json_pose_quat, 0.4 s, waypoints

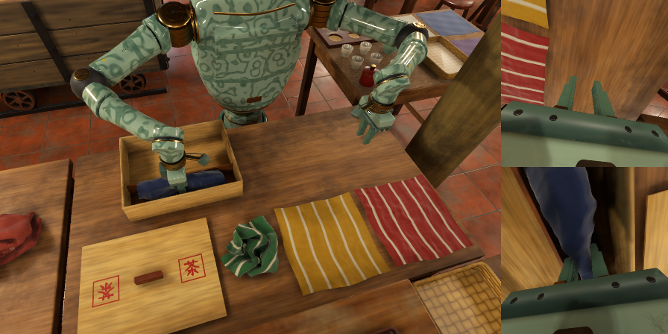R 466 -329 41, 0 0 -100, 100 -4 0, 20. L 501 252 144, 0 0 -100, -100 1 0, 28. Base. Camera 1003 -285 813, -57 19 -80, 28 96 3
{"right": {"position": [0.466, -0.329, 0.041], "rotation": [0.001, 0.722, 0.692, 0.002], "gripper": 0.020}, "left": {"position": [0.501, 0.252, 0.144], "rotation": [0.002, 0.705, -0.709, 0.002], "gripper": 0.028}, "base": [0.000, 0.000, 0.000]}

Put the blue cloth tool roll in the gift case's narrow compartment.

{"right": {"position": [0.470, -0.330, 0.033], "rotation": [0.003, 0.728, 0.685, 0.005], "gripper": 0.010}}
